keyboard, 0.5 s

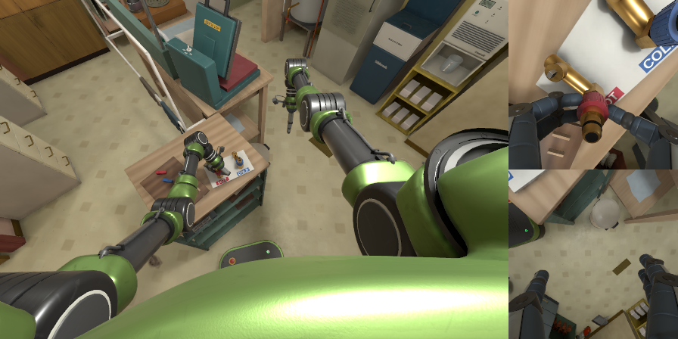R 163 753 650, -1 100 10, -3 -10 99, 126, tips 0 -75 146, 12 74 147, -12 74 147. L -182 901 423, -2 100 1, 89 2 -46, 27, tips 0 23 128, 12 -22 130, -12 -21 130. Base. Camera 956, 0 90 44, 100 0 0

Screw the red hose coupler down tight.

L> e58 x15
